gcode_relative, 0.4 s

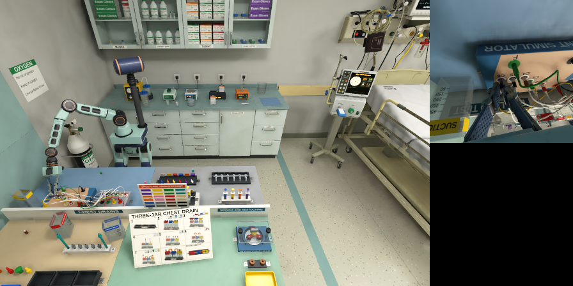R 622 -313 923, 63 9 -77, -21 98 -6, 10. Base. Camera 1607 794 2056, -81 1 -59, 1 100 0

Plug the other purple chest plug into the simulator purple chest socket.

G91 G1 X0.0 Y0.0 Z0.0 A0.1 B-0.1 C0.0 S24.7
